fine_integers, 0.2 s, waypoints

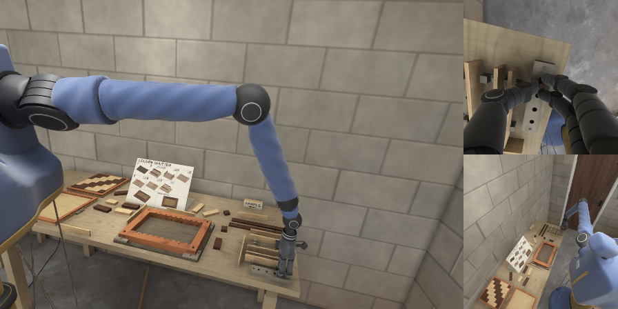R 55 -1048 42, -1 0 -100, -98 22 1, 0, tips 0 -13 176, 15 10 178, -15 5 176. Base. Camera -637 -641 790, 94 -18 -29, -16 -98 9
5550,-104754,4187,19614,-24467,-104,0,0,-1309,17555,1517,1030,17775,-1517,488,17599,0,0,0

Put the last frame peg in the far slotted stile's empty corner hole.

5560,-104742,4187,19618,-24473,-106,0,0,-696,17359,1517,80,17425,-1517,189,17502,2,0,5
